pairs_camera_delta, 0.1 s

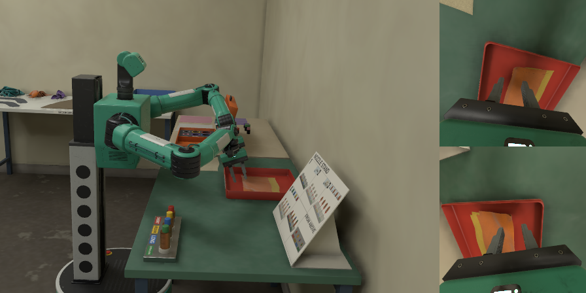R 87 137 1945, 27 93 25, -96 29 -4, 38. L 87 78 2154, 28 93 25, 95 -30 4, 38. Base. Camera 713, 5 -96 -26

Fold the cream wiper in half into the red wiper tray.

R: position x=-5 y=-13 z=-3 rotation rx=-0.3 ry=-0.7 rz=+2.4 | L: position x=-6 y=-12 z=-3 rotation rx=-0.3 ry=-0.7 rz=+2.4 | base forward=+0 left=+0 turn_left=+0.0
